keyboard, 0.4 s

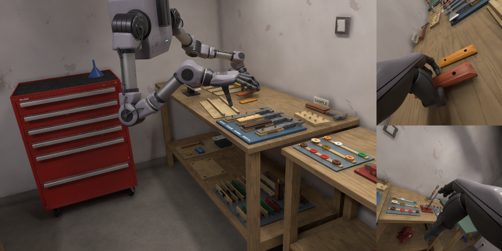R 177 330 1110, 56 83 1, 82 -56 -13, 96, tips 15 -12 123, 26 105 124, 5 106 125, -16 106 122, -40 102 103. L 347 579 1973, 0 100 0, -65 0 76, 17, tips 14 -24 108, 23 -68 110, 5 -43 64, -12 -41 57, -27 -38 53. Base. Camera 606, -3 36 93, 100 8 0

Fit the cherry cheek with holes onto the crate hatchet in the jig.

L> a10 r58 s53 e2 x15 middle 0 -1 -1 ring 0 -1 -1 little 0 -1 -1
